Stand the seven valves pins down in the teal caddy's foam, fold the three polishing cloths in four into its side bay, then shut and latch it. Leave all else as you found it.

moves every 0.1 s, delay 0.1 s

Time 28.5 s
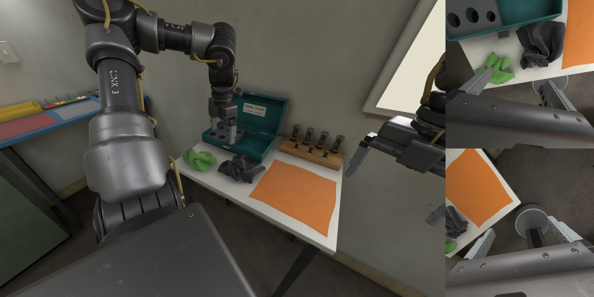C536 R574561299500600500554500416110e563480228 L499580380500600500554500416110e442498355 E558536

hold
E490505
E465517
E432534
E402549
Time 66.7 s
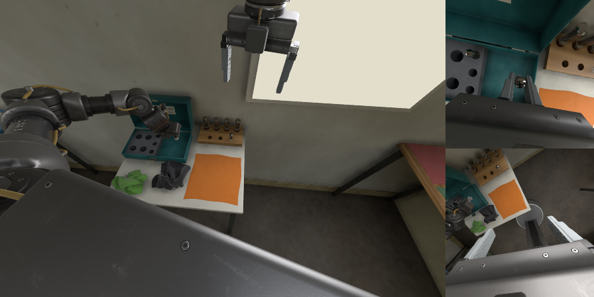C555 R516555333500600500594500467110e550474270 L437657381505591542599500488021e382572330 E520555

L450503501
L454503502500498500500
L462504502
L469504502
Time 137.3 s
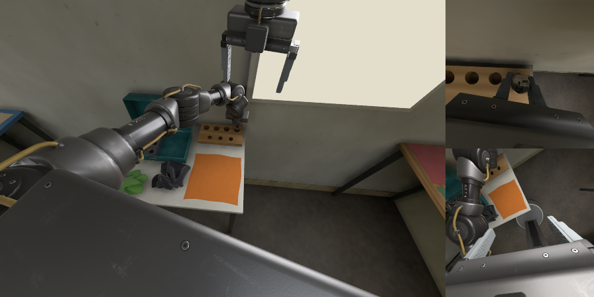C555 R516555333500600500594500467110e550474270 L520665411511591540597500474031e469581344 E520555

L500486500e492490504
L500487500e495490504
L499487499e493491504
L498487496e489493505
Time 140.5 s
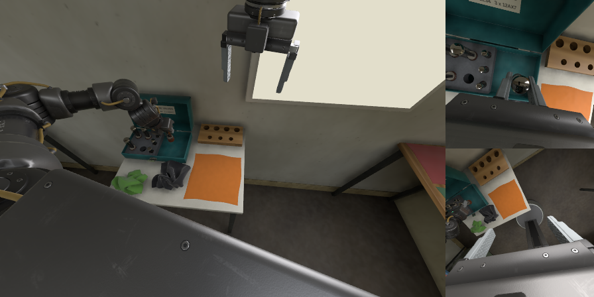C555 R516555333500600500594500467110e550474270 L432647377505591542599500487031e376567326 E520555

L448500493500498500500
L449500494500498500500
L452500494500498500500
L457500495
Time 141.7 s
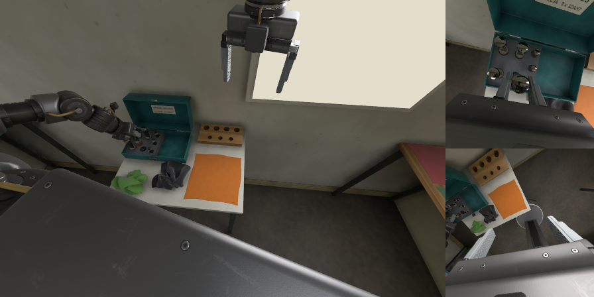C555 R516555333500600500594500467110e550474270 L395650373504591542600500491031e357557302 E520555

L498518501
L498515501
L499511500
L499506500
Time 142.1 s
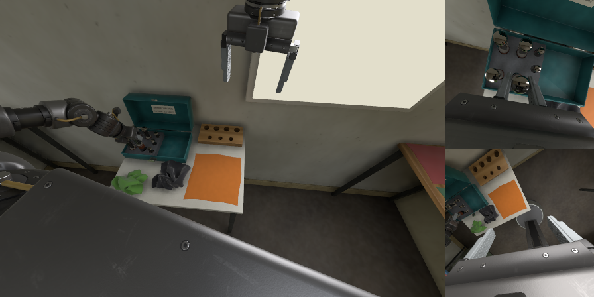C555 R516555333500600500594500467110e550474270 L394657374504591542600500491031e358560303 E520555

L500502500
hold
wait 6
L500502499
L500504500
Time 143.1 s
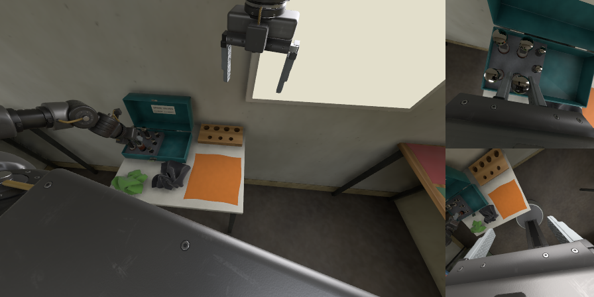C555 R516555333500600500594500467110e550474270 L394658374504591542600500491031e358561304 E520555

L500507500
L501507500
L501509499
L501509500
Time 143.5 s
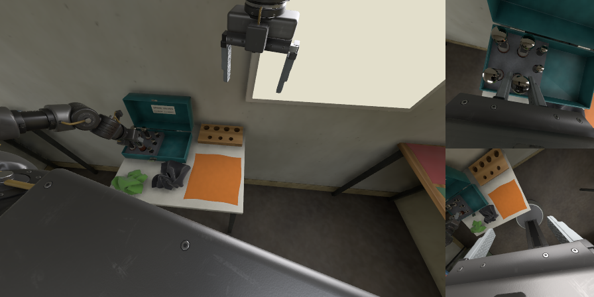C555 R516555333500600500594500467110e550474270 L394661374504591542600500491031e359562304 E520555

L500509500
L500508500
L500508499
L501508500
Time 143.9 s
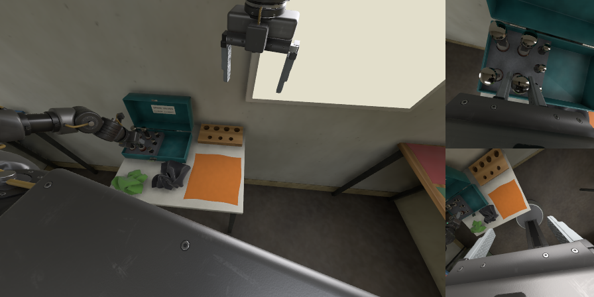C555 R516555333500600500594500467110e550474270 L394665374504591542600500491031e359563305 E520555

L501506500
L500504500
L500502500
hold
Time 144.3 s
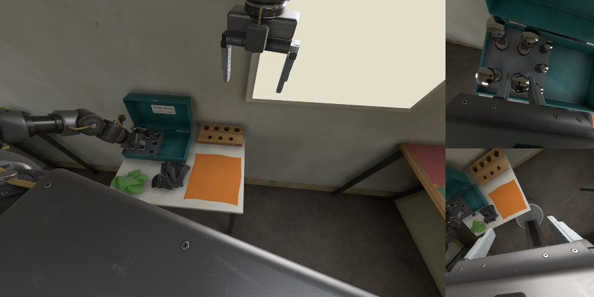C555 R516555333500600500594500467110e550474270 L394667374504591542600500491031e360565306 E520555

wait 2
L500500499500499500509
hold
L500500500500500500500
hold
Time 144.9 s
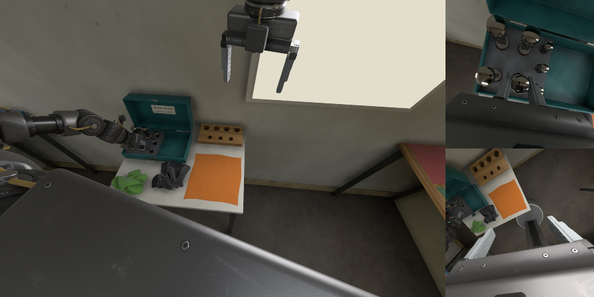C555 R516555333500600500594500467110e550474270 L394667374504591542600500492032e360565306 E520555

hold
hold
hold
hold
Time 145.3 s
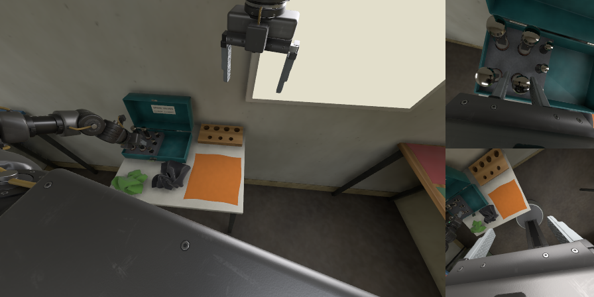C555 R516555333500600500594500467110e550474270 L394667374504591542600500491040e360565306 E520555

hold
hold
hold
L500493498
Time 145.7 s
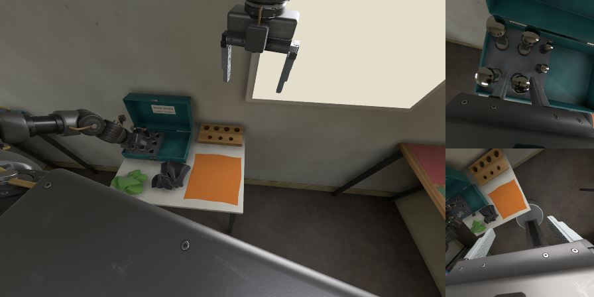C555 R516555333500600500594500467110e550474270 L394667374504591542600500491040e360565306 E520555

L500487496
L500481494
L500479493
L499477493
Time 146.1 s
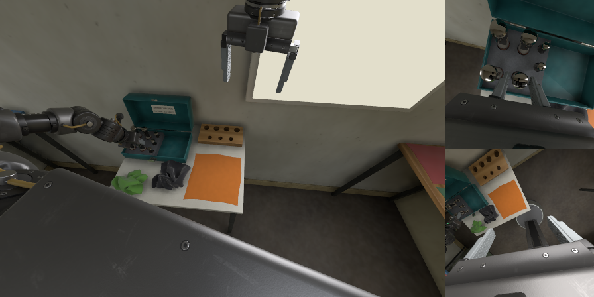C555 R516555333500600500594500467110e550474270 L394662373504591542600500491040e359563304 E520555

L499477493
L499480492
L500483491
L502487488
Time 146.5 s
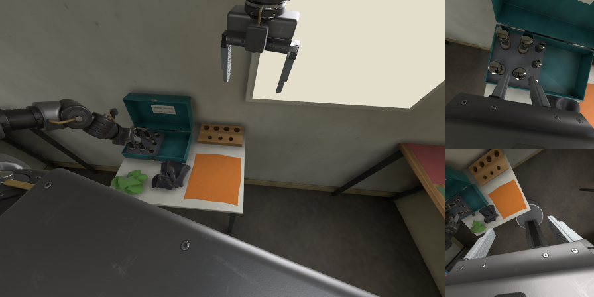C555 R516555333500600500594500467110e550474270 L394654370504591542600500491040e356558301 E520555

L506489484
L510491480
L514492478
L515493476
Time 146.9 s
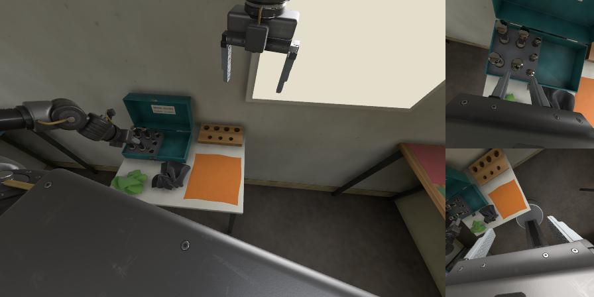C555 R516555333500600500594500467110e550474270 L396650363504591542600500491040e354555297 E520555

L516494477
L514495480
L512496485
L507498491
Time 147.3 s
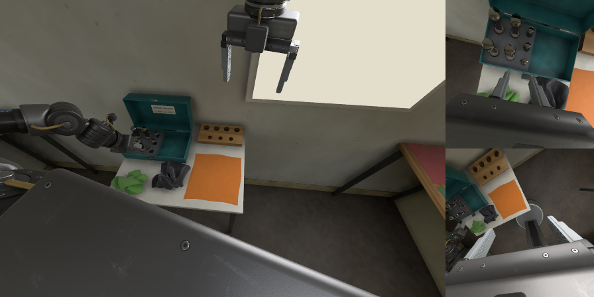C555 R516555333500600500594500467110e550474270 L402647355504591542600500491040e353553295 E520555

hold
hold
hold
B496500497
B485500489
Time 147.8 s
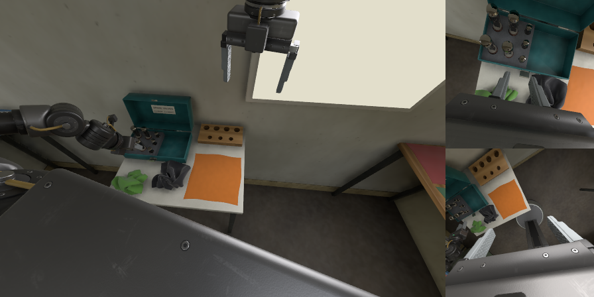C555 R516555333500600500594500467110e550474270 L403647353504591542600500491040e353553295 E520555

B469501477
B455502465
R500496491 L500496494 B447502459
B445502461
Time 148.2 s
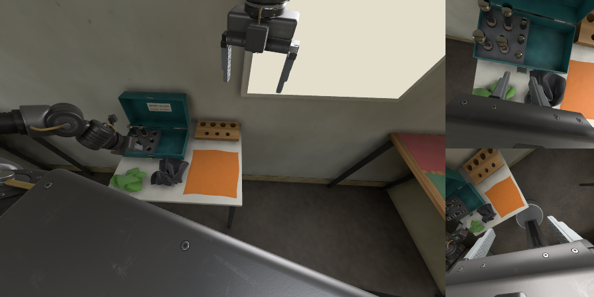C555 R516555332500600499594500467110e550474268 L403648352504591541600500491040e353553293 E520555

B449502463
B460501470
B475501482
R500503507 L500503504 B490500495
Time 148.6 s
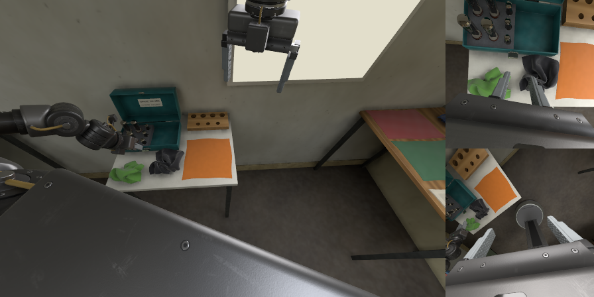C555 R517554333500600501594500467110e550474272 L403646354504590543600500491040e354553297 E520555

B499500506
B501500518
B501500528
R497498497 L497499497 B500500536
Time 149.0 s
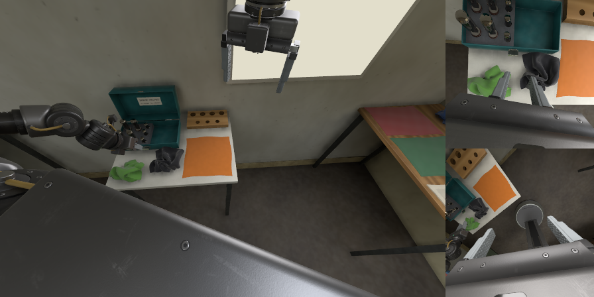C555 R516555333500600500594500467110e550474269 L403647353504591542600500491040e353553294 E520555

R496498496 B500500545
B500500553
B500500560
R501501502 B500500566
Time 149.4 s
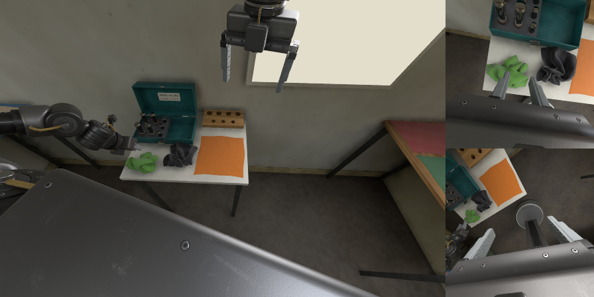C555 R516555333500600500594500467110e550474270 L403647353504591542600500491040e353553295 E520555

L500500500 B500500572
B500500576
R498499498 B500500580
B500500583
